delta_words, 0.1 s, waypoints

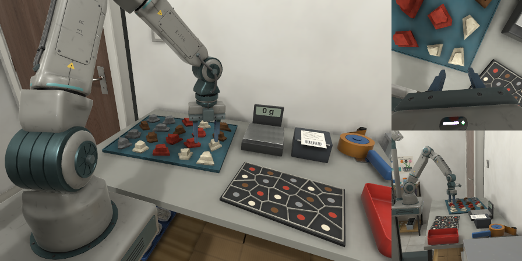R 30 350 676, -1 100 -1, 100 1 9, 55. Base. Camera 455, 0 43 90, 100 1 0

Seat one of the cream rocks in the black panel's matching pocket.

R down 24 away 7 tipaway 1 ccw 1 B500500500
